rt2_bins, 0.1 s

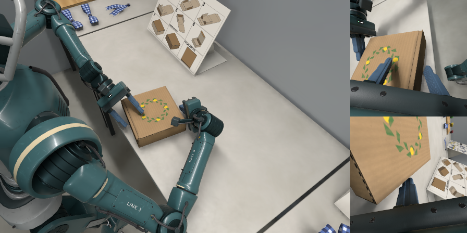R 484 -182 896, 29 80 -53, 18 50 85, 0. L 319 -87 906, 12 -79 -60, -80 28 -53, 70. Base. Camera 44 -563 1616, 43 41 -80, 70 -72 1

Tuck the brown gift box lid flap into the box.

0 127 124 132 128 128 128 199 129 131 133 130 130 128 62 128 128 128
